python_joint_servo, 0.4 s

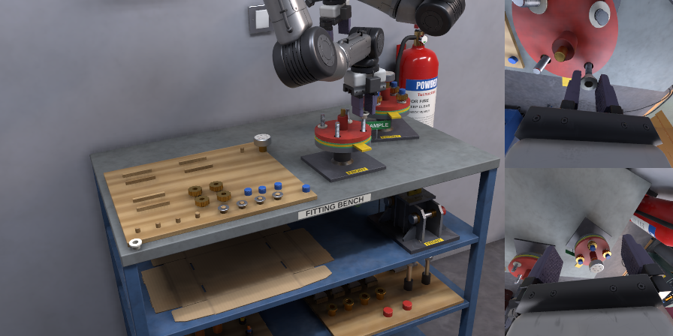R joints 8 22 -22 112 15 -108 0, 417 -243 291, 10 -13 -99, 43 -89 16, 94. L joints -20 -7 -58 94 -21 -89 52, 100 -114 165, 0 0 -100, -7 -100 0, 26. Torso joints 716. Base. Camera -942 685 609, 83 -37 -42, -44 -90 -6
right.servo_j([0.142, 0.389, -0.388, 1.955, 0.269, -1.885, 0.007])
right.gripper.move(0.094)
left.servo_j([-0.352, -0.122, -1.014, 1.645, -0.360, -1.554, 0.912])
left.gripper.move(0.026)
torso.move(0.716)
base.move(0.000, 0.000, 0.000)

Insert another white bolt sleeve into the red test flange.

left.servo_j([-0.347, -0.122, -1.007, 1.612, -0.355, -1.524, 0.918])
left.gripper.move(0.018)
